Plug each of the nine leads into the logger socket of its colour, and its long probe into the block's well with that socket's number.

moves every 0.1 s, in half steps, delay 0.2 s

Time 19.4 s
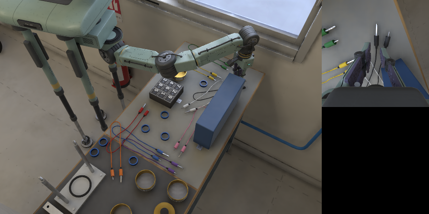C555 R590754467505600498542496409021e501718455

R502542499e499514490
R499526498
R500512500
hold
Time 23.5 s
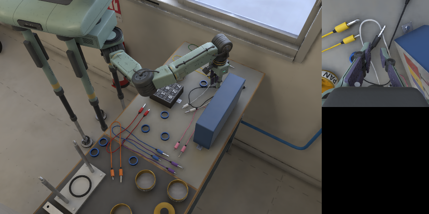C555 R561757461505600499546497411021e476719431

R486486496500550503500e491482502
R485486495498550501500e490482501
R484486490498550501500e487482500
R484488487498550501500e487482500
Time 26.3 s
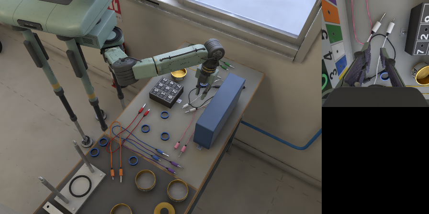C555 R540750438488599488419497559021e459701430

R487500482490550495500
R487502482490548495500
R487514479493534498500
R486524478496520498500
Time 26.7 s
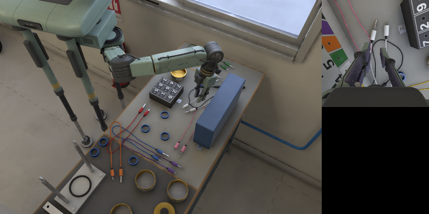C555 R538750434486598486447504585021e457698431

R490518485499508498500
R496506495500502500500
hold
hold
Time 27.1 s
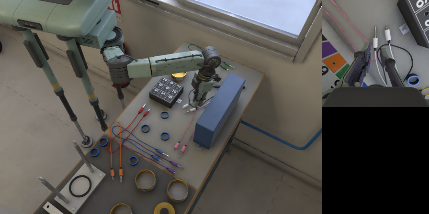C555 R535753429485598486463508593021e454699430

R500524497
R500546497498498501500
R500552497
R502542499e500512494
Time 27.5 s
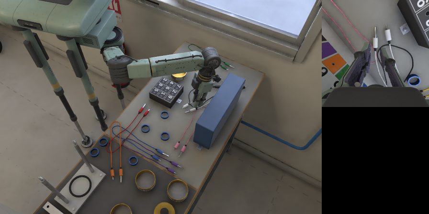C555 R535755429485598486463508592021e454699429

R502526499
R500512500
R500504500
R500504500502500499479
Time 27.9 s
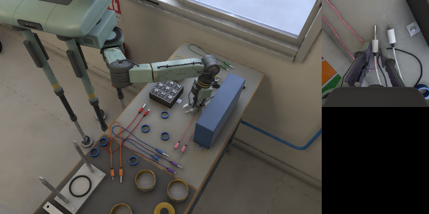C555 R535764429484598485462508592021e455703428

hold
hold
hold
hold
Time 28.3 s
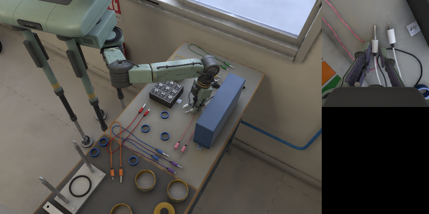C555 R535764429484598486462508592018e455703428

hold
hold
hold
hold
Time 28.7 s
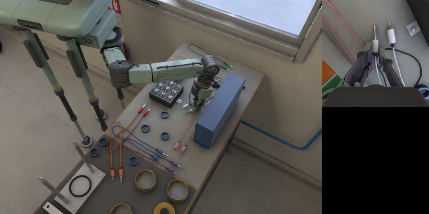C555 R535764429484598486462508592013e455703428

hold
R497470505
R496440514
R509426523505496490500
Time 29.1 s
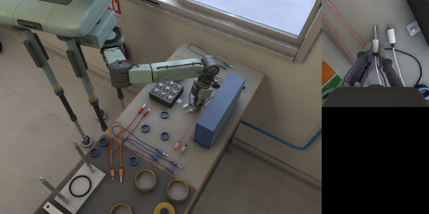C555 R535764429484598485462508592012e455703428

R527432532512494480500
R540442534516494473500e490516488
R545448538518494469500e493526482
R547452536520494468500e491520487
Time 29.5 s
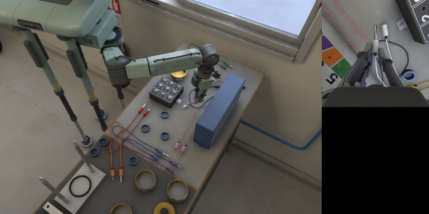C555 R537751434492599489461507592012e453699429

R545452538520494468500
R544452539520494468500
R544450539520494468500
R541448542520494468500
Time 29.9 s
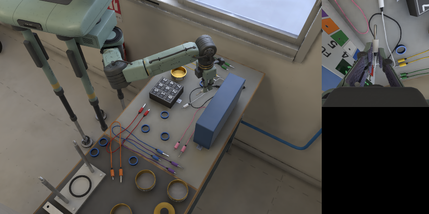C555 R547739442516599503458504590012e451703426

R536446543520496468500
R528444542520496468500e485518489
R517442541520494468500e477516488
R494442536520494468500e456516485
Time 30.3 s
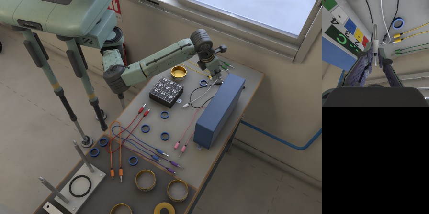C555 R556728451538591518455502589012e450707424

R472444532522496468500e438526479
R451454523521496469500
R439466515521496469500
R433478507521496469500
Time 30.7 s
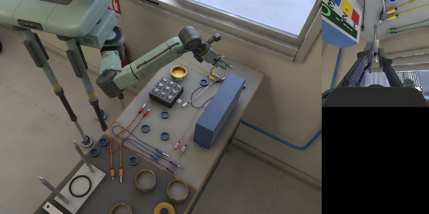C555 R555715459558575532452500588012e441711421

R429486503521496469500e406578485
R428496498521496469500e391568498
R427502494521498469500e397582506
R428508490519498470500e418608509
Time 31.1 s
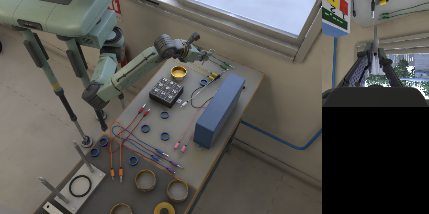C555 R541710461573554543450499587012e423726417

R429514487518498472500e433624517
R422516485515498477500e437616528
R413520485510500484500e433598539
R408526484
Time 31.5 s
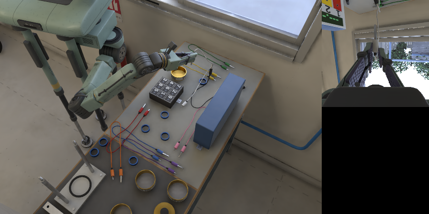C555 R525711459582529549449498586012e403748419

R406534483502500499500
R416552485500502500500
R434576488
R466594494500500503500e474582559
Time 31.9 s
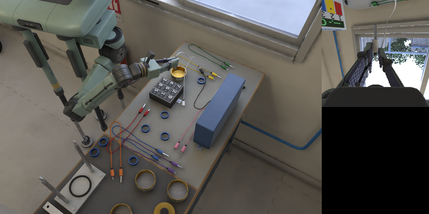C555 R505716456585519549450498587012e389767429

R496602501498502504500
R522584513498504504500
R535556520
R526530515
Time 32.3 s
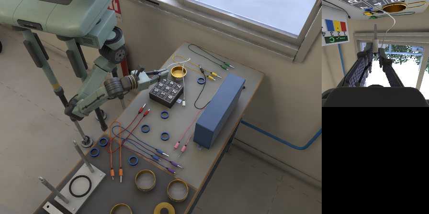C555 R497736455586519547452498588012e383789444

R508510503
hold
hold
hold
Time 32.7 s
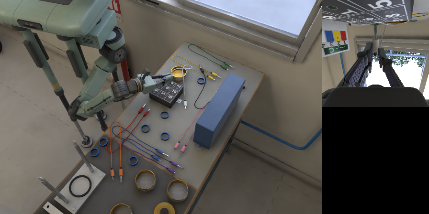C555 R502742457586520547453498588012e384791444

hold
R500500500
R500504500499500498500
R497510500496500498500
R497514500
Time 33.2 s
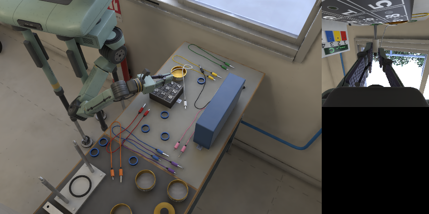C555 R502742457586520547453498588012e384790444

R500516500
R500526500
R500536500498500501500
R500540500498500504500
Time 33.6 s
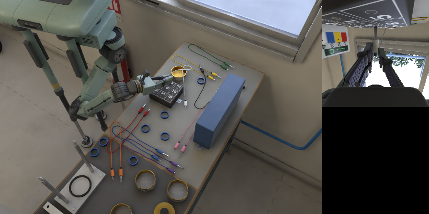C555 R502745457586521546453500588012e384795447

R505546503e495510515
R514540504499500508500e495502504
hold
hold
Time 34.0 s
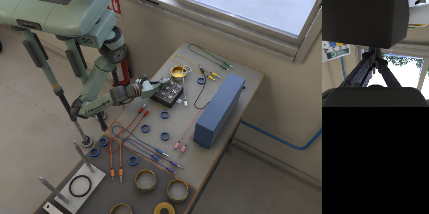C555 R499751456587519546453501588000e383799452

hold
R503502500500500500500
hold
hold
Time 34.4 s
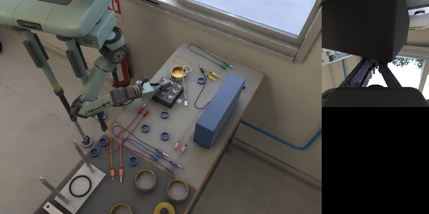C555 R500752455587520545454500589000e383799453

hold
hold
R503502503498500501521
hold
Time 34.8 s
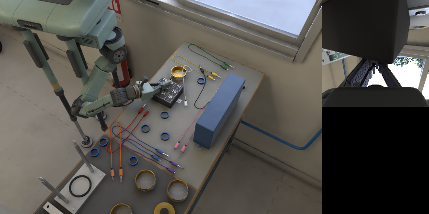C555 R500752455587519545454500589000e383800453

hold
hold
hold
hold
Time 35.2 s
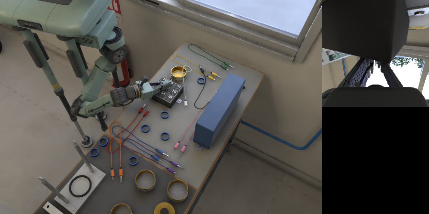C555 R499752456587520545454501589013e383800453

hold
R508496503
R515488508500498503500
R518482511
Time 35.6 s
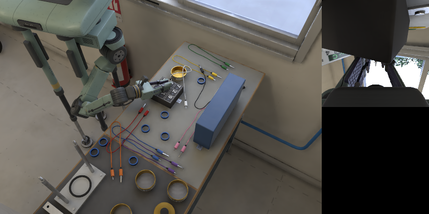C555 R500752456587520545454501589020e383800453

R515480511
R511486509
R505494503500500500500
R500500500
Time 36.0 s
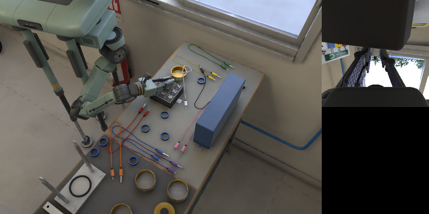C555 R503748458586521546453500588021e385795447

R499500498500500500479
hold
hold
hold
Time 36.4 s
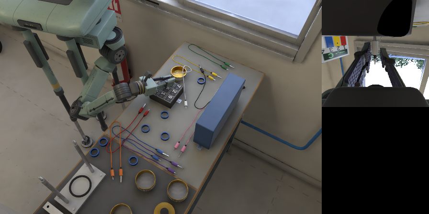C555 R503748458586521546453500588021e385795447

hold
hold
hold
hold
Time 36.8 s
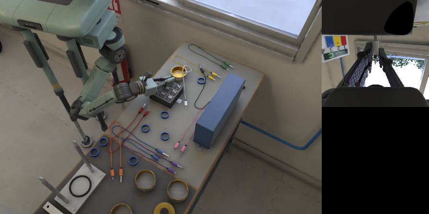C555 R504748458586521546453500588012e385795447

hold
hold
R498512501
R498522501500500503500
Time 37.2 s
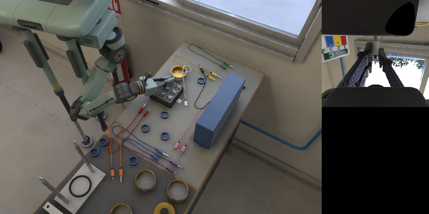C555 R504748458586521546453501588012e385795447

R500530503498498507500
R501534502
R500526503
R500518503
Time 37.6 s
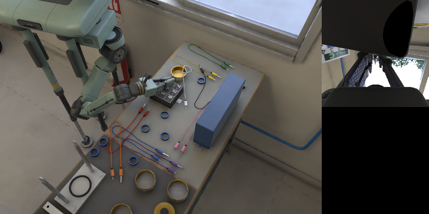C555 R504751458586521546453501588012e385797449

R500510503501500504500
R501502502
R501500502503498503500
hold
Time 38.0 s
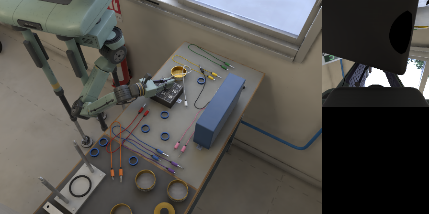C555 R503751458587521546453501588012e385798449

hold
R500498503501500502510
R500498503501500502509
hold
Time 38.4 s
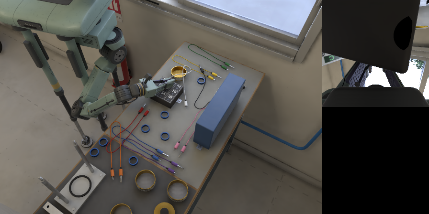C555 R503751458586521546452501588012e385798449

hold
R497498497
R485484492
R474470485497500500500
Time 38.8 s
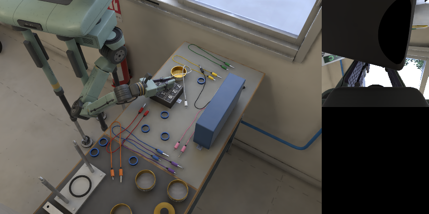C555 R503751458586521546452500588021e385797449

R479462484487498506500e481444466
R488458489475496511500e487416445
R495458494469492513500e495400439
R496462493468492514500e503402445
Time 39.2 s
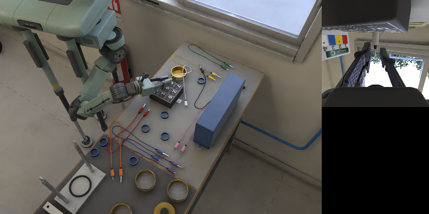C555 R499746456585525546452503588021e383791446

R499464490468492514500e508404451
R504466489469490516500
R514472486469488516500
R521480482469486516500
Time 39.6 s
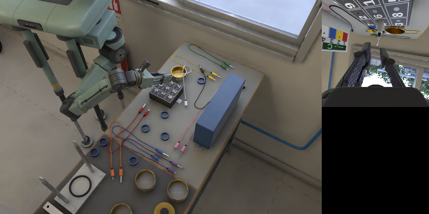C555 R499737454579545542446518582021e383769433

R528490481469486516500
R533498480470486517500
R534504481473486518500
R534506481472484519500
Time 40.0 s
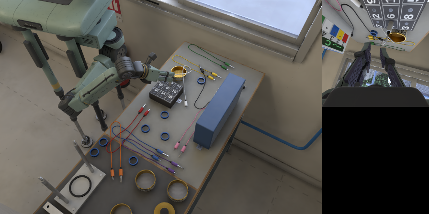C555 R503732450568564537435529571021e391750424

R534508481472482519500
R533510483473482518500e553438489
R533510483473482518500
R531510484474480519500
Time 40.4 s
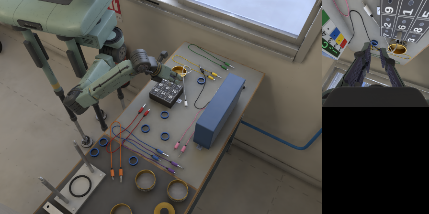C555 R510733446554579529423532555021e403736419

R533512483476480521500
R531516484478480521500
R528520484478480521500
R525524486478478521500
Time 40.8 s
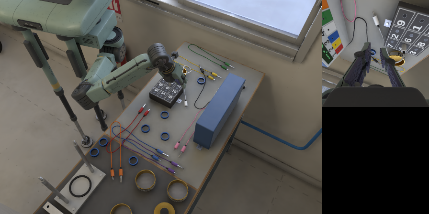C555 R517736443537591520411528537021e417724418

R519530492480478522500
R513536494481478524500
R507538496483478523500e543480508
R503540497484478521500
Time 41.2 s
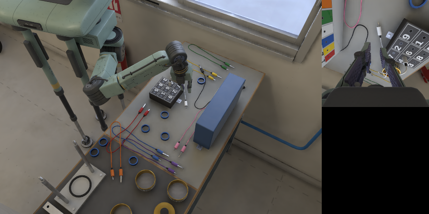C555 R523741440519598510403517518021e430718418

R502546499489484518500
R503548500493490511500
R503532500
R500510500
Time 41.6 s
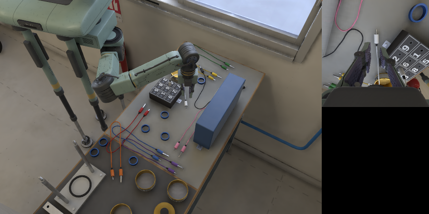C555 R524750439502600501400502502021e439715419

hold
hold
R500522500500498500500
R500546500
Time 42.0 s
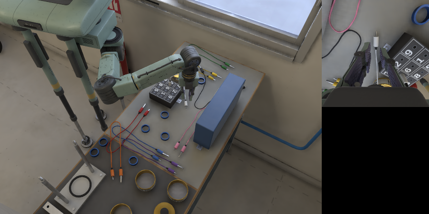C555 R524754439500600499400500499021e439717419

R500550500e492520494
R500542500
R500526500
R500512500
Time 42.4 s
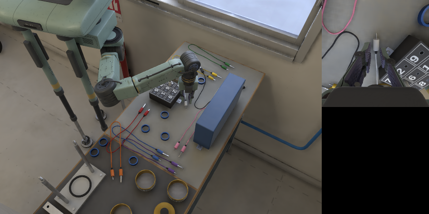C555 R524762439500600499400500499021e439721418

R500504500
hold
hold
R500502500500500500479
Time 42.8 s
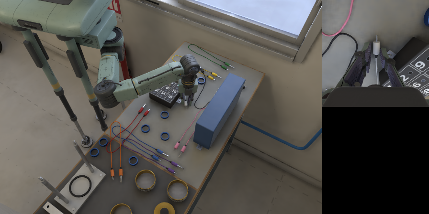C555 R524765439500600499400500499021e438722417

hold
hold
hold
hold
hold
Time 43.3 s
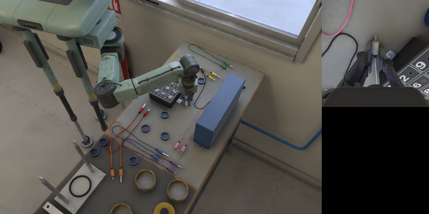C555 R524766439500600500400500499013e438722417

hold
hold
hold
hold
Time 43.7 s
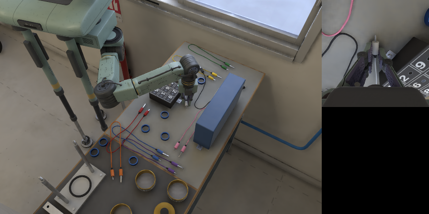C555 R524766439500600500400500499012e438722417

R497474500500496500500
R496448501500490500500e496458511
R497444503500480500500e492444515
R497454503500468500500e496462511
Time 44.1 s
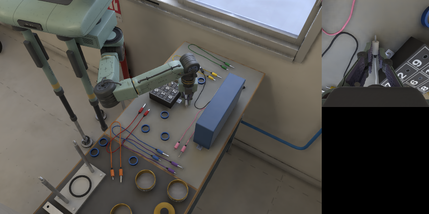C555 R524762439500600500400500496012e438722418

R498460501500462500500e501486504
R500462500500462500500e505494503
R500462500500464500500
R504462499500464500500
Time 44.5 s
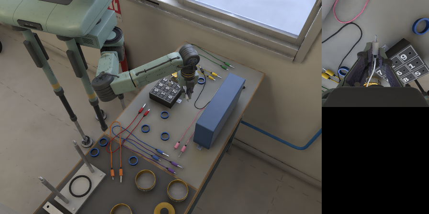C555 R523752439501600499404500473012e438714420

R512466498500462500500
R520470496500460500500
R526478494499462498500e529492507
R532484491497462500500e526478512
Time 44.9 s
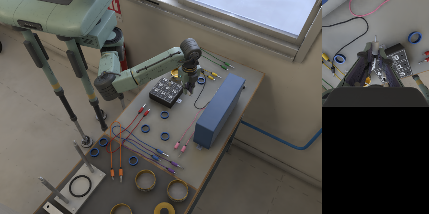C555 R525744439501600500415501447012e441713421

R536490490497464500500e524474513
R539496490499464498500e529488509
R545504488500468500500e541504508
R554510483500474500500e550510510
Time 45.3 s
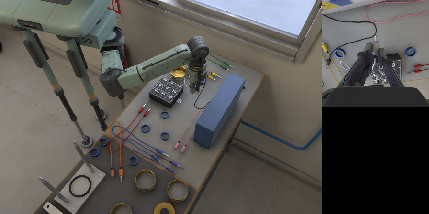C555 R533740437501600499436500423012e448709423

R554524480499486498500e543514508
R548534480
R528524487
hold
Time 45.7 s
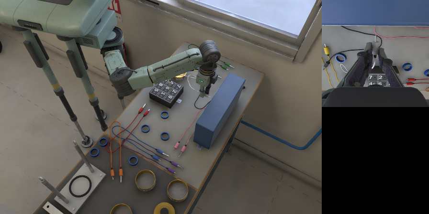C555 R543744434501600499446500416012e456711425

hold
hold
hold
hold
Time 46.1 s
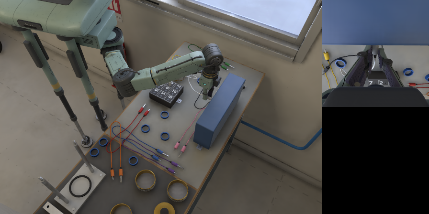C555 R546746432502600499446500416012e459713425

R502500496501498502500
R506502492
R511502491
R512502492
R518500490499500498500
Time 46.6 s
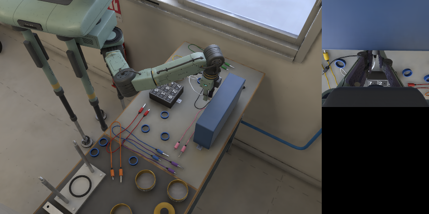C555 R546746431501600500447500415012e460713425

R520502486497500497500
R521502485496500495500
R524502485
R520502486498500494500
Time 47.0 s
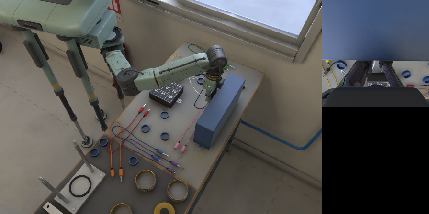C555 R549746430501600499447500415012e462713426

R517502489
R506502495499502496500
R500502500500502500500
R498502501
